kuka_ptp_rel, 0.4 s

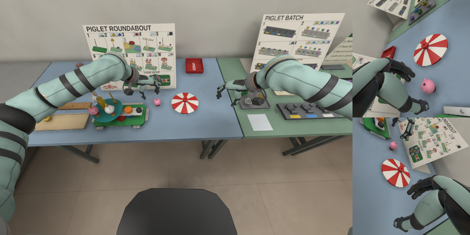R joints 61 73 -48 114 96 -65 27, 514 -197 121, 0 0 -100, 70 71 0, 51, tips 13 8 105, 20 71 105, 5 71 106. L joints 68 54 -52 97 94 -69 20, 568 126 92, -1 1 -100, -62 78 1, 51, tips 13 -8 105, 20 -71 105, 5 -71 105. Torso joints 191. Base. Head 1 46. Camera 171 1 516, 54 1 -84, 2 -100 0

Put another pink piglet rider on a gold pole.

R: PTP_REL {A1 -0.01, A2 0.05, A3 0.02, A4 0.10, A5 -0.03, A6 0.01, A7 0.07}
R: GRIP(50.4)
L: PTP_REL {A1 0.18, A2 -5.28, A3 -0.19, A4 -7.23, A5 3.67, A6 0.33, A7 -11.99}
L: GRIP(50.8)
